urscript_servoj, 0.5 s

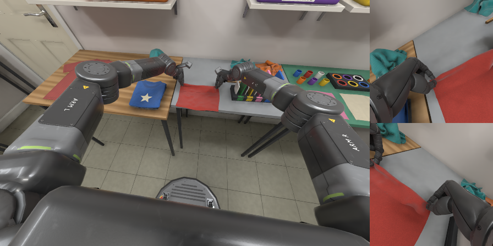R joints 80 16 -91 43 -99 35 -159, 717 -97 31, 2 21 -98, 98 20 7, 0, tips 15 38 125, 17 51 125, 6 45 63, -10 43 56, -22 42 51. L joints 88 16 -109 46 85 -35 43, 711 116 31, -1 -21 -98, -100 0 1, 0, tips 16 -39 123, 17 -54 124, 7 -45 63, -10 -43 56, -22 -42 51. Torso joints 261. Base. Head 8 54. Camera 100 10 555, 52 8 -85, 14 -99 -1
servoj([1.3999, 0.2750, -1.5863, 0.7483, -1.7214, 0.6090, -2.7705]) # right
rq_move(255) # right
set_thumb([0.015, 0.038, 0.125]) # right
set_index([0.017, 0.051, 0.125]) # right
set_middle([0.006, 0.045, 0.063]) # right
set_ring([-0.010, 0.043, 0.056]) # right
set_little([-0.022, 0.042, 0.051]) # right
servoj([1.5274, 0.2836, -1.8939, 0.8105, 1.4805, -0.6069, 0.7498]) # left
rq_move(255) # left
set_thumb([0.016, -0.039, 0.123]) # left
set_index([0.017, -0.054, 0.124]) # left
set_middle([0.007, -0.045, 0.063]) # left
set_ring([-0.010, -0.043, 0.056]) # left
set_little([-0.022, -0.042, 0.051]) # left
set_torso([0.261])
set_base([0.000, 0.000, 0.0000])
set_head([0.1389, 0.9429])

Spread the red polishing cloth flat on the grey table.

servoj([1.3903, 0.2539, -1.5805, 0.7005, -1.7406, 0.5357, -2.7987]) # right
set_thumb([0.016, 0.057, 0.118]) # right
set_index([0.020, 0.033, 0.118]) # right
set_middle([0.006, 0.045, 0.062]) # right
set_ring([-0.011, 0.043, 0.056]) # right
servoj([1.5282, 0.2847, -1.9155, 0.8200, 1.4049, -0.5437, 0.8203]) # left
set_thumb([0.017, -0.050, 0.119]) # left
set_index([0.019, -0.044, 0.120]) # left
set_ring([-0.011, -0.042, 0.057]) # left
set_head([0.1388, 0.9419])
